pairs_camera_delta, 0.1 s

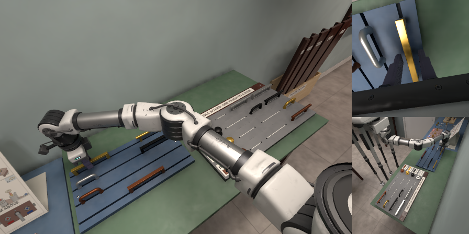R -339 176 658, 8 70 71, -54 -57 62, 30. Base. Camera 613, -8 -70 -71

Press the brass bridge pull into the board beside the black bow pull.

position x=+0 y=+0 z=+0 grip=-30 | base forward=+0 left=+0 turn_left=+0.0
